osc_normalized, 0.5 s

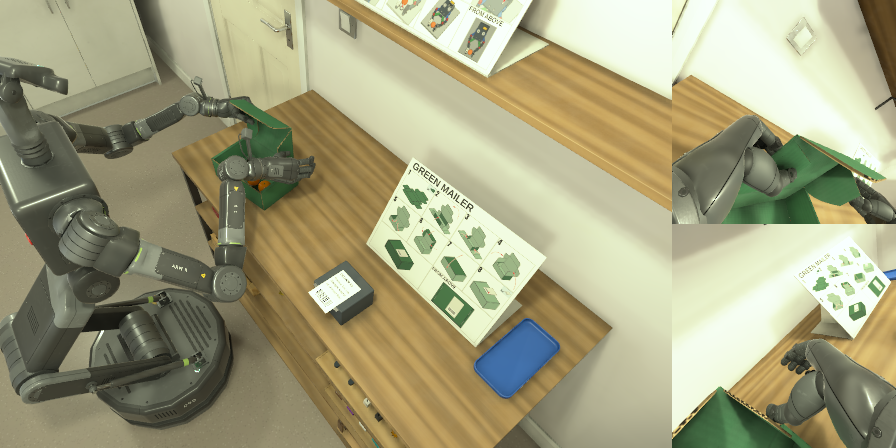R 620 -148 989, 78 46 -43, 51 -86 0, 63, tips 15 8 124, 21 86 125, 4 86 125, -12 86 122, -26 84 111. L 611 82 994, 17 -97 -14, -98 -18 0, 4, tips 15 -25 124, 20 -45 123, 4 -45 124, -12 -45 121, -27 -49 109. Base. Camera 98 -1038 1932, 38 51 -78, 80 -60 0

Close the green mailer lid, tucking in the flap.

[0.059, 0.096, 0.028, -0.046, 0.063, 0.539, -0.33, 0.000, 0.000, 0.000, 0.000, 0.000, 0.000, 0.000, 0.000, 0.000, 0.000, 0.000, 0.000, 0.000, 0.000, 0.000, 0.000, -0.002, 0.000, 0.000, 0.000, 0.000, 1.00, 0.000, 0.000, 0.000, 0.000, 0.000, 0.000, 0.000, 0.000, 0.000, 0.000, 0.000, 0.000, 0.000, 0.000, 0.000, 0.000, 0.000, 0.000]
